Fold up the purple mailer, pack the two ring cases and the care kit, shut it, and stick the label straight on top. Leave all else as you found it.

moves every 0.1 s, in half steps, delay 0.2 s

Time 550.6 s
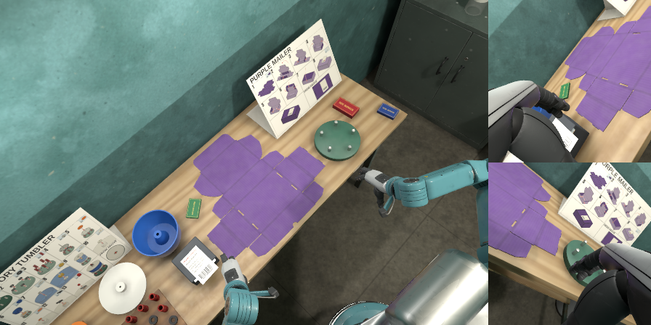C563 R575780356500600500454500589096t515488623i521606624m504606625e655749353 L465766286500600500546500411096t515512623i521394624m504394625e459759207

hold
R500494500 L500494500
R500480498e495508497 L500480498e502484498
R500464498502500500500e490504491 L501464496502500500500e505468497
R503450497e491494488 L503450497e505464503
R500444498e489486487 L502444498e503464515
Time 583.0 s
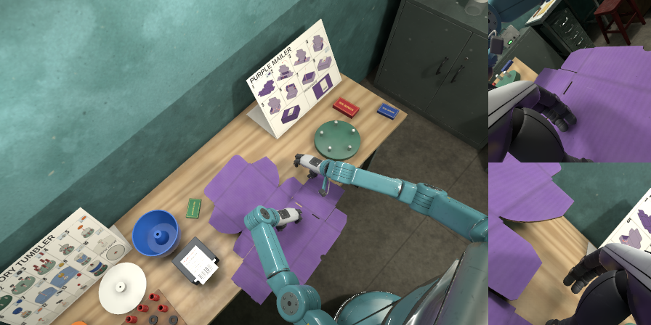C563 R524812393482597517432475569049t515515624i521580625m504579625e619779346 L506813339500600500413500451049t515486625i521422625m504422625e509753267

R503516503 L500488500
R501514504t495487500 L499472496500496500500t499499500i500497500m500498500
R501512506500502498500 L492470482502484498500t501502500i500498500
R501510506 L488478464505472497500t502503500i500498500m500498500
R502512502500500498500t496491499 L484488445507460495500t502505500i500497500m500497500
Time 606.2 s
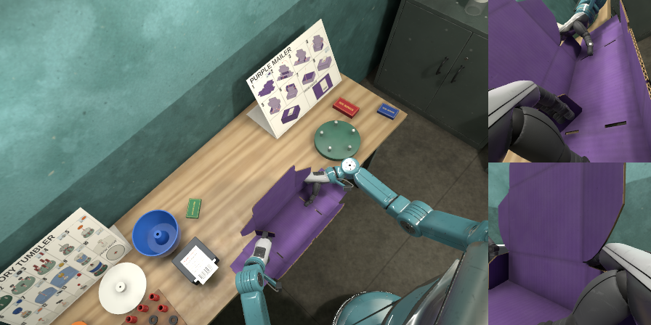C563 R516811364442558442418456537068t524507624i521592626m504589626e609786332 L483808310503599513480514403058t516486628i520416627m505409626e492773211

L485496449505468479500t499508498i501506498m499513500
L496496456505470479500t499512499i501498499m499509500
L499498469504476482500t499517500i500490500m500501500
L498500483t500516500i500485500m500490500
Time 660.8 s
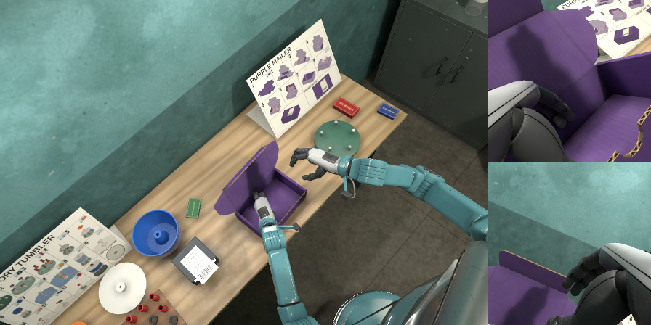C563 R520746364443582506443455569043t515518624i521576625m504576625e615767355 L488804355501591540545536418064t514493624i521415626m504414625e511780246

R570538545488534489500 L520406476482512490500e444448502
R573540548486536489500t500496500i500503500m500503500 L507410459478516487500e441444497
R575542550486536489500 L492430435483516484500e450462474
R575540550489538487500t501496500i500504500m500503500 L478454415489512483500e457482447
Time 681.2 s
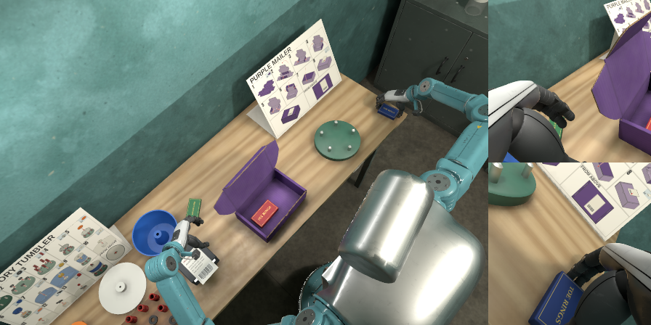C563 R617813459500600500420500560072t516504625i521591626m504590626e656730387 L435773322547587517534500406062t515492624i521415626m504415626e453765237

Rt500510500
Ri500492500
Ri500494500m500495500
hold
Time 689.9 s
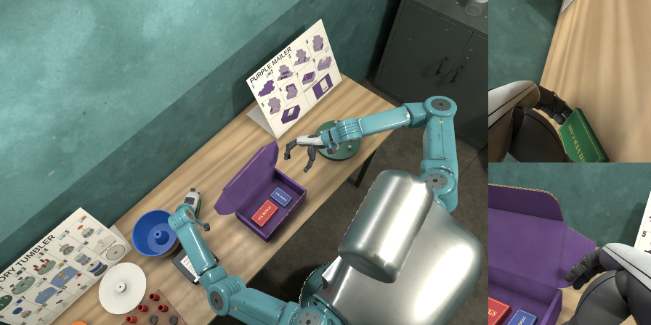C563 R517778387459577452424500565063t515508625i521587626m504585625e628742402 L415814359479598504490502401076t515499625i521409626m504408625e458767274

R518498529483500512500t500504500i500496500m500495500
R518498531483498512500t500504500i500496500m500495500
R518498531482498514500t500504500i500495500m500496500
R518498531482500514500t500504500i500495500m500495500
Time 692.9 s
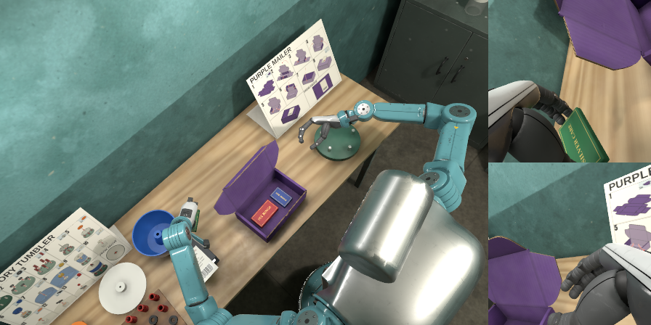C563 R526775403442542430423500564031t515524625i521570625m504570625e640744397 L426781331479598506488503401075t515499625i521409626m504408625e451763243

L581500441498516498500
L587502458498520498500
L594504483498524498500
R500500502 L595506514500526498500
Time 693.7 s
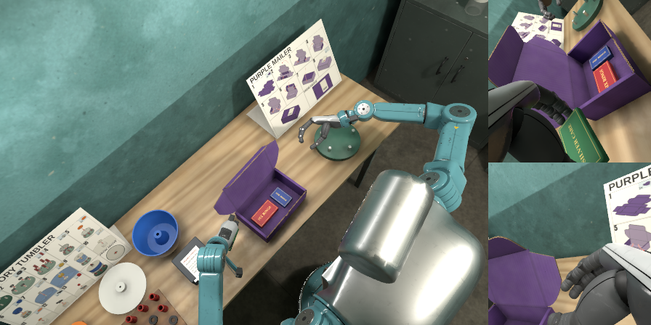C563 R526775403442542430423500564031t515524625i521570625m504570625e640744397 L461782325482598511458503409075t515499625i521409626m504408625e454766235

L570514569500526500500
L564520570500524500500
L556524570500520500500
L545524562500518498500
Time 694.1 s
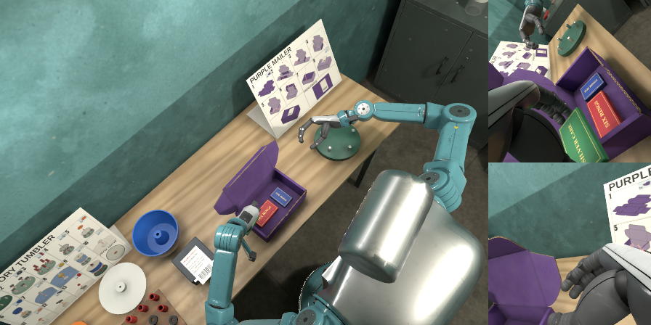C563 R526775403442542430423500564031t515524625i521570625m504570625e640744397 L475785337484598514443502418075t515499625i521409626m504408625e455771253

L534520549500514498500
L520512529502508500500
L508504512
L502500502
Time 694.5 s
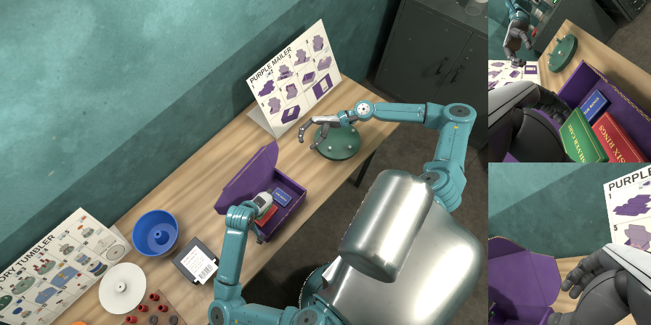C563 R526775403442542430423500564031t515524625i521570625m504570625e640744397 L484789349486598515434502425075t515499625i521409626m504408625e459773264

L500500500
hold
L500504500t501487500i499508500
L500518500
L502536500
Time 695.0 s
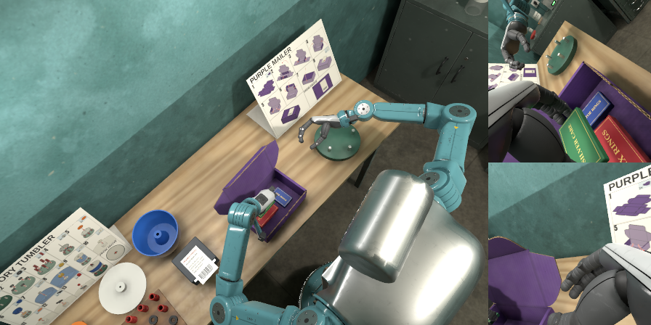C563 R526775403442542430423500564031t515524625i521570625m504570625e640744397 L484790350486598516434502425075t515499625i521409626m504408625e459773264

L504552501
L503560503
L504556501
L504546501
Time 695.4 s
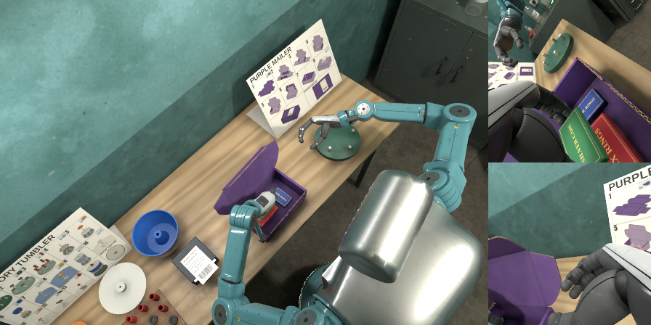C563 R526775403442542430423500564031t515524625i521570625m504570625e640744397 L485798350486598516434502425075t516499624i521409625m504408625e461777261

L502526500
L500510500
hold
hold
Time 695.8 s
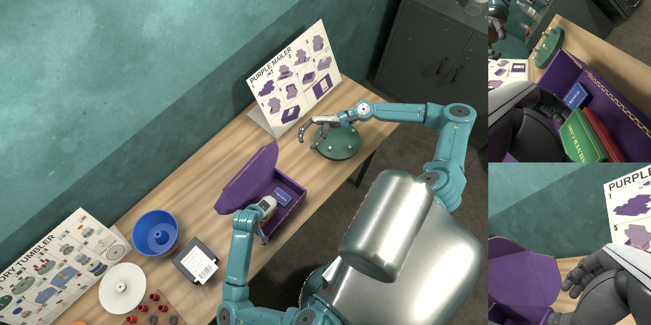C563 R526775403442542430423500564031t515524625i521570625m504570625e640744397 L485806351486598516434502425075t516499624i521409625m504408625e463779260

hold
L500502500
L500504500
L500508500
L500510500
L500510500
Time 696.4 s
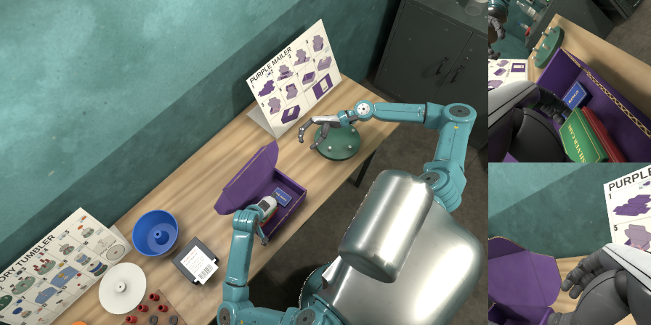C563 R526775403442542430423500564031t515524625i521570625m504570625e640744397 L485806351486598516434502425075t516499624i521409625m504408625e463779259

L500510500t499487500
L500510500
L500500500
hold
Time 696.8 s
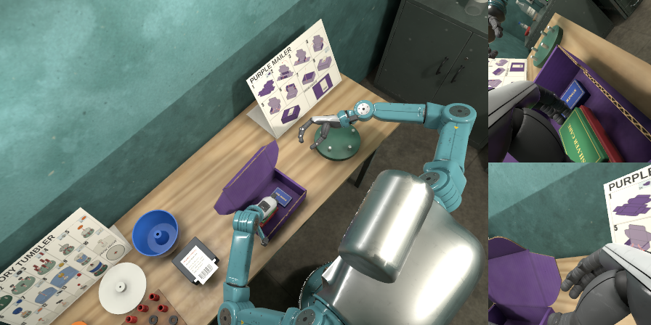C563 R527775403442542430423500564031t515524625i521570625m504570625e640744397 L485808351485598516434502425076t515499624i521409625m504408625e464779259

hold
hold
hold
hold
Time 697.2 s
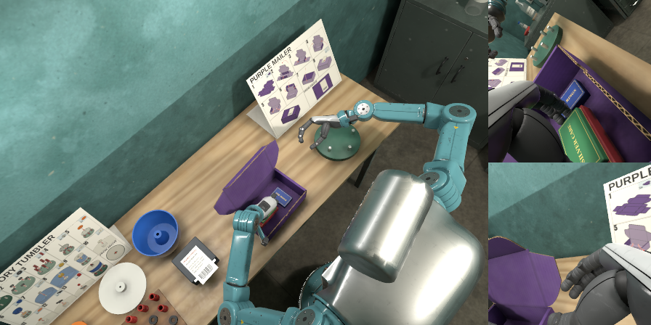C563 R526775403442542430423500564031t515524625i521570625m504570625e640744397 L485808351486598516434502425075t514499624i521409625m504408625e463779259

Lt501491501i500505501m500503500
L500500498t500498500i500501500m500501500
Lt500501500i500499500m500499500
Lt500501500i500499500m500498500
Lt500502500i500498500m500498500
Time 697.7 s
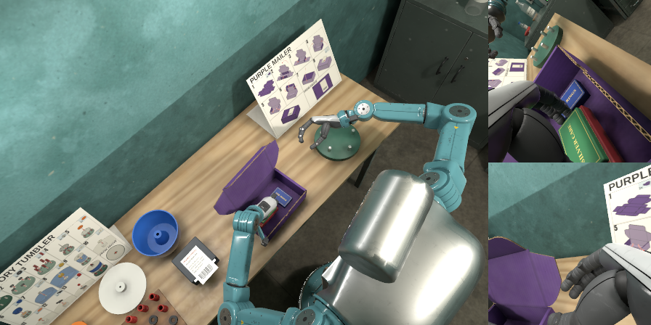C563 R526775403442542430423500564031t515524625i521570625m504570625e640744397 L485808350486598516434502425078t514501624i521407625m504407625e463779259

Lt500502500i500498500m500497500
Lt500506500i500494500m500494500
Lt500504500i500495500
Lt501502500
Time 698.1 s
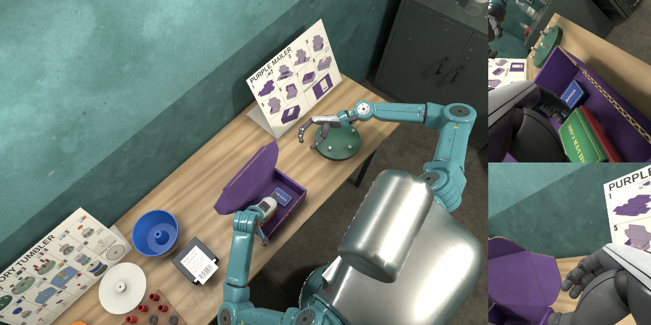C563 R526775403442542430423500564031t515524625i521570625m504570625e640744397 L485808350486598516434502425085t514504624i521404626m504404626e463779259

hold
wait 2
L500480500m500501500
L500458500
L500438502
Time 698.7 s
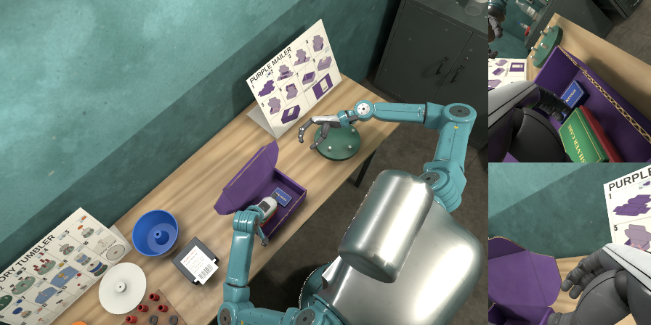C563 R526775403442542430423500564031t515524625i521570625m504570625e640744397 L485808350486598516434502425090t515506624i521401626m504401625e463779259

L498430502498500498500
L493432494496492491500
L485440484491480484500
L478454472487466476500
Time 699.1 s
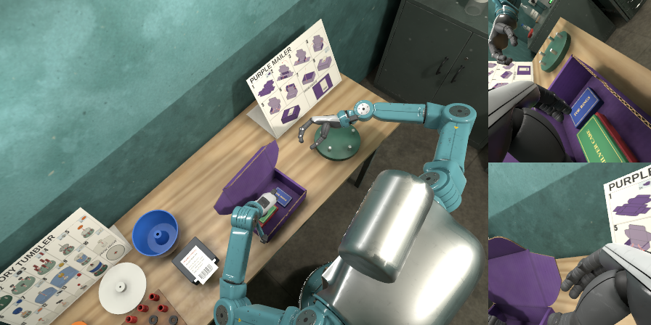C563 R526775403442542430423500564031t515524625i521570625m504570625e640744397 L485793350488598515436503424090t515506624i521401626m504401625e460774263

L471466467483454467500
L468474462482450463500
L466476459482450463500t500499501i500501500
L468478462483452465500
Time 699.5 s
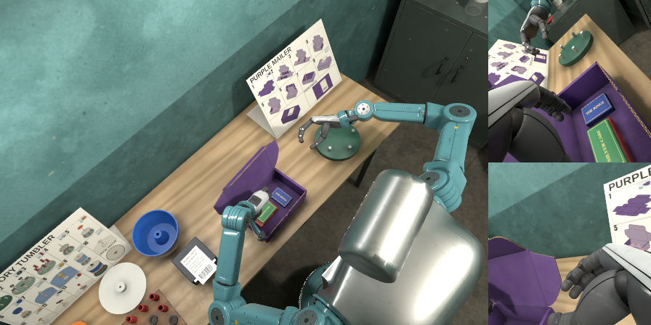C563 R526775403442542430423500564031t515524625i521570625m504570625e640744397 L481785344504600504458505409090t515506624i521401626m504401625e457772259

L467482466487456466500t500496500i500502500m500502500
L470488471496464470500t500498500i500501500m501500500
L473492475503472476500t500495501i500503501m500502500
L476494478509476479500t500498500i500504500m500504500
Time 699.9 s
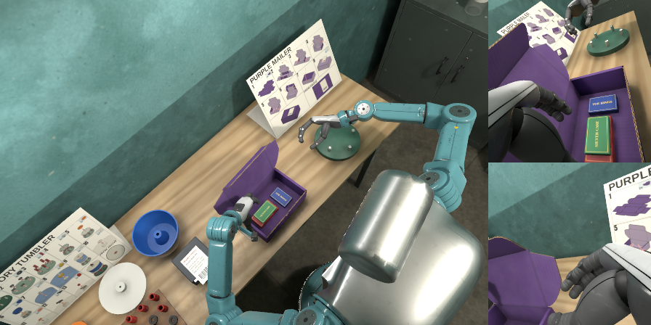C563 R526775403442542430423500564031t515524625i521570625m504570625e640744397 L474781336531595500494502400085t515503625i521403626m504402625e456772250

L476496480509478479500t500497500m500505500
L474496478509478477500t500499499m500505500
L474496478509476477500t500498500i500503500m500505500
L474496478509476479500t500497500i500504500m500505500
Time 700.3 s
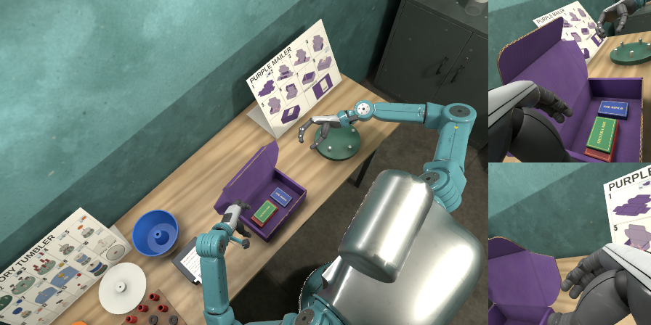C563 R526775403442542430423500564031t515524625i521570625m504570625e640744397 L469779332544589512511508401077t515499625i521407626m504407625e459774240

L476498480507476479500t500496500m500505500
L476498480507476479500i500503500m500505500
L474498480509476477500t500495500i500503500m500505500
L474496478509476477500t500497500i500503500m500505500
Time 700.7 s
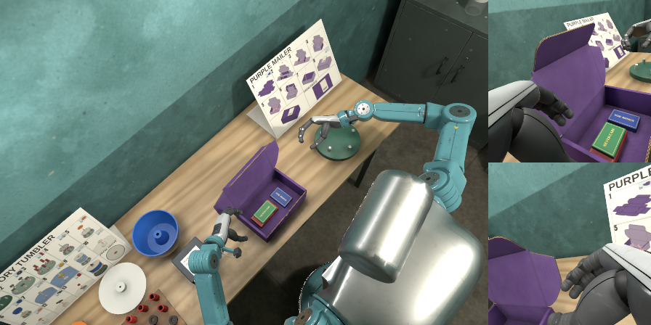C563 R526775403442542430423500564031t515524625i521570625m504570625e640744397 L465778328553581524528510405070t515496625i521411626m504413625e462776230

L476498478509476479500t500495500i500506500m500505500
L476498478509476479500t500492500i500504500m500505500e529516472
L476498478509476479500t500495500i500506500m500505500
L476498480509478477500m500504500
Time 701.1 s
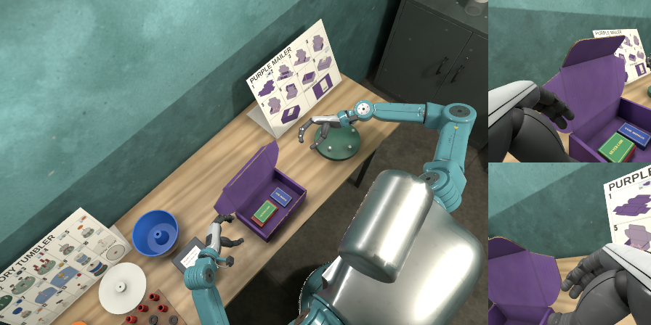C563 R526775403442542430423500564031t515524625i521570625m504570625e640744397 L460777324559570539546511412059t515491625i521416626m504419626e468779223

L478498481509478477500t500497500i500504500m500505500
L478498479507476479500i500505500m500504500
L478498479507476479500t500494500i500505500m500505500
L478498481509478479500i500506500
